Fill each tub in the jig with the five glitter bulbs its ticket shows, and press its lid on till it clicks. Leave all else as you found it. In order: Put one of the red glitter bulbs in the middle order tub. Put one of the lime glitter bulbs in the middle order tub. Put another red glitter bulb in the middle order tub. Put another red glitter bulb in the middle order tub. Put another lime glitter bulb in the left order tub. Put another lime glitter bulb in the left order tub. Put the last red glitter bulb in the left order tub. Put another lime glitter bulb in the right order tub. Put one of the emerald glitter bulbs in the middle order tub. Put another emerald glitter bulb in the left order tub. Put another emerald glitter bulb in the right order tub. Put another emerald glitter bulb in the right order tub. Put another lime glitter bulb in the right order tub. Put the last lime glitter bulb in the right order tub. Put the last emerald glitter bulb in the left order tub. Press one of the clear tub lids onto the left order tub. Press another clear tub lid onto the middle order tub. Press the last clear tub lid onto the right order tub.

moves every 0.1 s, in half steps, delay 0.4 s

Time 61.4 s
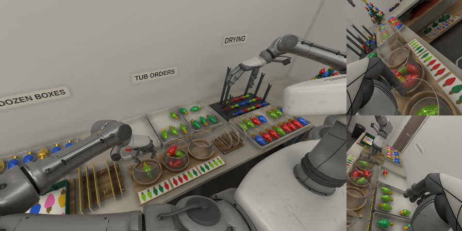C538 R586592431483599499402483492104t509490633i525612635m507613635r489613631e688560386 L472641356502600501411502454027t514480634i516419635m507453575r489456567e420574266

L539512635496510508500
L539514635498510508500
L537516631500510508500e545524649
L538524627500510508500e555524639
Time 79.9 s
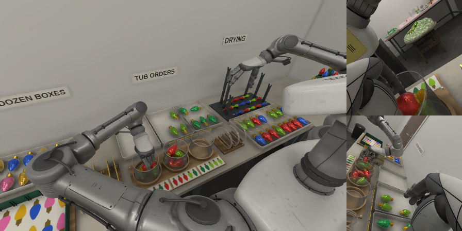C538 R586592431483599499402483492098t509490633i523612635m505596634r488605632e689560386 L473653353513597480448524582022t514475634i517423635m507452568r489453560e425595308

Ri499504499r500500495
Rt501505501i499500500m500500499 L500498498t502493499i500507499
Rt501508501i499496500 L500496498t500499500i500501500
Rt502511500i500491500r500500499 Lt500501500i500499500
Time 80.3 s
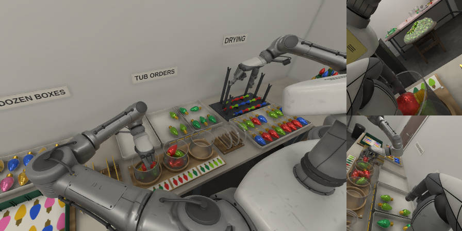C538 R586592431483599499402483492071t509490633i517608636m507548582r489544577e689560386 L473653353513597480448524582022t514475634i517423635m507452568r489453560e425595308

Rt502510500i500490500 L500496498
Rt501510500i500490500 L500496498t500501500i500499500
Rt502510500i500490500 Lt500501500
Rt502511500i500489500 L500496498t499502500i500498500
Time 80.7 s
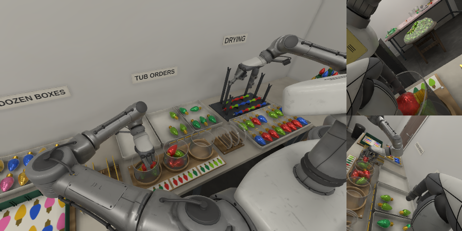C538 R586592431483599499402483492067t509494634i516608636m507547580r489544572e689560386 L473653353513597480448524582022t514475634i516422636m507452568r489453560e425595308

Rt502510500i500490500 L500496498
Rt500509500i500492500m500500499r500500499 L500488498t500502500m500501502r500501502
Rt500498500i500499500m500500501r500499500 L498472498504500502500m500501506r500502505
Rt500499500i500499500m500500501r500499500 L496454500512500508500r500503507
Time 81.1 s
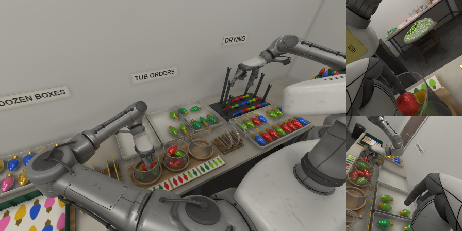C538 R586592431483599499402483492048t511507634i516594636m507547580r489544571e689560386 L473652353513597480448524582025t514477634i517420636m507452568r489453560e425595308

Rt499500500i500496500m500500501r500500501 L494442504526500517500m500500507r500502507
R492502500502498498500t501519497i502479496m500500497r500501498 L490430504532496521500m500500506r500501506e491438468
R468514507504494494500t500501500i500500499m500500499r500501500 L482412500524488514500m500500506
R442530515508488490500t499500500i500504500e447510561 L468404493512474504500
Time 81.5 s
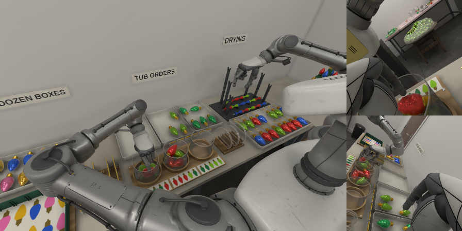C538 R586592431483599499402483492033t513517634i516584636m507547580r489544571e689560386 L473650354512597481448523582027t514479634i517419636m507453570r489454562e424593308

R416544524510484486500i499511502e424516579 L444420489502454496500r500500501
R399552528514480482500t500497500i500504501m500500501e404520588 L426436483498438492500
R389556530516480482500t500499500i500502500e390522588 L418448478498432492500
R389556530516480482500 L420452476500432492500
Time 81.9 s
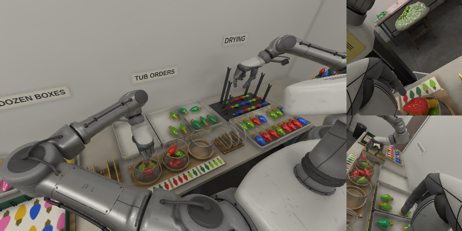C538 R584593432485599500402485490018t514525633i517572634m507547579r489544570e686561389 L470635355501600499443501582027t514479634i517419636m507453578r489456570e422581302

R391558530516480482500 L422452476500432492500
R391560530516478482500 L424450479500434494500
R391560532518478482500 L424450481498434494500
R391560532518478480500 L424452481498432494500
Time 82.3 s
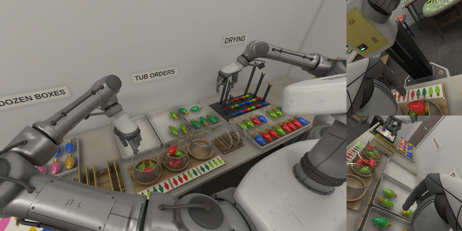C538 R565604439496600506403497476031t513518634i517584635m507547580r489544571e669564406 L457621353504600500416503555027t514479634i517419636m507453580r489456571e420573285

R391560532518478480500 L424452479500432492500
R391560532518478482500e352522517 L424450477500434494500
R393560532518480484500e352522505 L426450479500434494500
R399564532516480484500e354528493 L428450481500434494500
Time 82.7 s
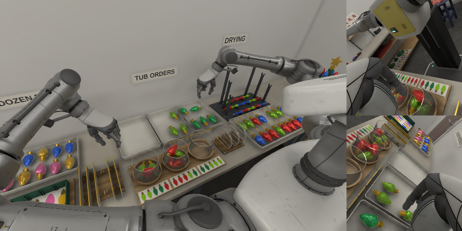C538 R543616446507598517408513462032t513518634i517584635m507547580r489544571e643570419 L441611349509600503401508510027t514479634i517419636m507453580r489456571e421568268

R405570528516482486500 L430452481500436494500
R420572524514484488500 L438458483500444496500
R440564519512488492500 L454468487500456496500
R462546513510492496500 L472476491502472498500
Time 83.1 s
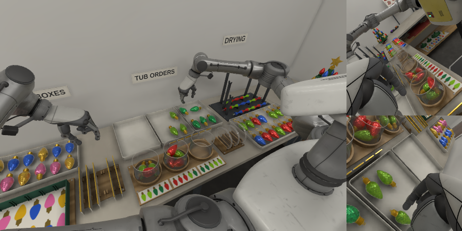C538 R521629453517594529418530451032t513518634i517584635m507547580r489544571e613574423 L425601345511599507408513463027t514479634i517419636m507453580r489456571e423564254

R482522508 L490486496502486500500
hold
R504498500
hold
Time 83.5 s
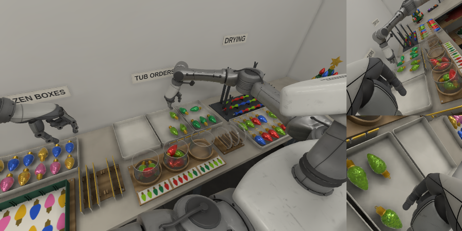C538 R504643459522589539427542445032t513518634i517584635m507547580r489544571e588582419 L411593342512599512431517430027t514479634i517419636m507453580r489456571e427561246

hold
hold
R504498500 L506498498
R506498500
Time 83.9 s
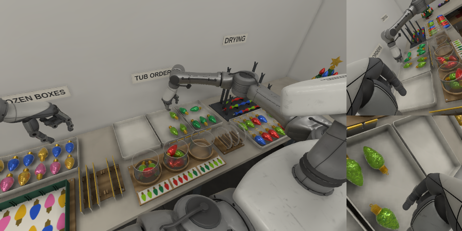C538 R501646460522588542428544445032t513518634i517584635m507547580r489544571e585584418 L410592341511598513436517426027t514479634i517419636m507453580r489456571e427561244

hold
L504498500
hold
R502500498500498500500
R502520498
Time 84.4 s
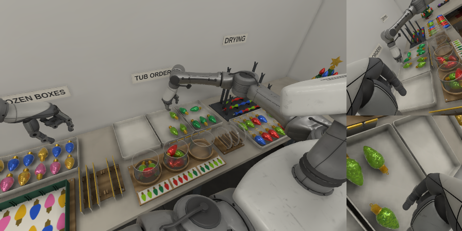C538 R502646460522588542428543445032t513518634i517584635m507547580r489544571e585584418 L410592341511598513435517426027t514479634i517419636m507453580r489456571e428561244

R502546496
R504566496
R504570496e492536496
R502560498
R502546498
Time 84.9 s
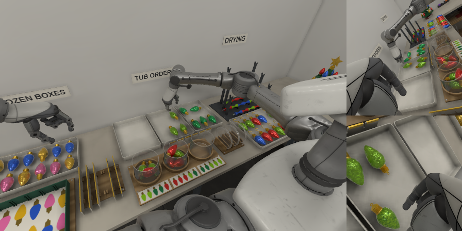C538 R502647460521588542429543445032t513518634i517584635m507547580r489544571e585585418 L410592341511598513435517426027t514479634i517419636m507453580r489456571e428561244

R504526498
R504510498
hold
hold
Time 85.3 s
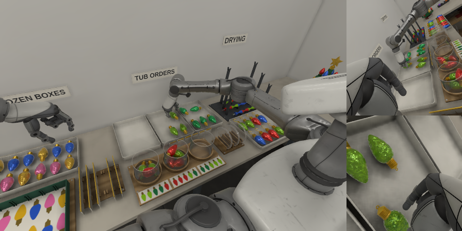C538 R502661460522588542429544445032t513518634i517584635m507547580r489544571e584591418 L410592341511598513435517426027t514479634i517419636m507453580r489456571e428560244

Rt501503500i500498500
Rt501506500i500494500
Rt502509500i500491500
Rt500501500i500499500
Rt500503500i500498500m500500499r500500499
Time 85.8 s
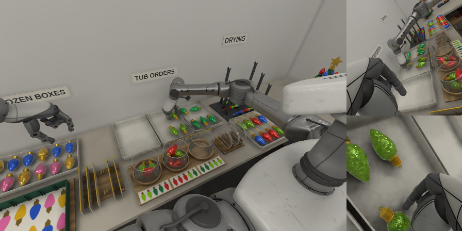C538 R502664460522588542429544445032t513518634i516584635m507547580r489544571e584594418 L410592341511598513435517426027t514479634i517419636m507453580r489456571e428560244

Rt500507499i501495499m500500496r500500497
Rt501513498i501488498
Rt501512498m500500496r500500497
Rt501513498i501489498m500500497r500500497
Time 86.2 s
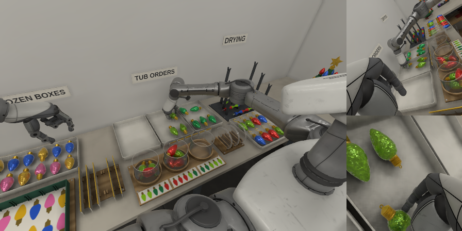C538 R502664460522588542429544445024t514523634i517578635m507547580r489544571e584594418 L410592341511598513435517426027t514479634i517419636m507453580r489456571e428560244

Rt501513497i501489498m500500497r500500497
Rt501513497m500500497r500500497
Rt501513497m500500497r500501497
Rt501513498m500500497r500501497
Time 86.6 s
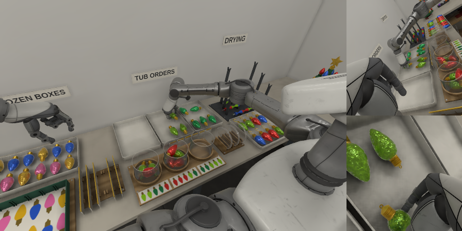C538 R502664460522588542429544445020t514525634i517576635m507547576r489544568e584594418 L410592341511598513435517426027t514479634i517419636m507453580r489456571e428560244

R502488498t501513498m500500497r500501497
R502460498t501513497m500500497r500501497
R504424500t500512497m500501498
R506390498496500502500t500512497i501488497m500501498r500501499
